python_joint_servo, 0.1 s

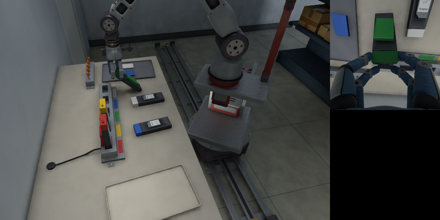R joints 61 30 107 1 41 -106, 553 -476 122, 3 -3 -100, 71 70 0, 53, tips 19 -34 147, 18 35 147, -18 21 145, -18 -21 145. Torso joints 389. Base. Camera 1335 142 744, -68 -31 -66, -42 91 0
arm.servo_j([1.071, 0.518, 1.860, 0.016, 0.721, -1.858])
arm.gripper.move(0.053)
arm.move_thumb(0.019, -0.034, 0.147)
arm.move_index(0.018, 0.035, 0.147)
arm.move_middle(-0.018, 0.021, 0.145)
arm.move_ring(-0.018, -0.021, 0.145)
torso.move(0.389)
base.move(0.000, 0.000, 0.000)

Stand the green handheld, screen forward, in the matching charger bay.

arm.servo_j([1.067, 0.510, 1.816, 0.006, 0.808, -1.855])
arm.gripper.move(0.038)
arm.move_thumb(0.019, -0.021, 0.144)
arm.move_index(0.018, 0.017, 0.143)
arm.move_middle(-0.018, 0.016, 0.143)
arm.move_ring(-0.018, -0.016, 0.143)
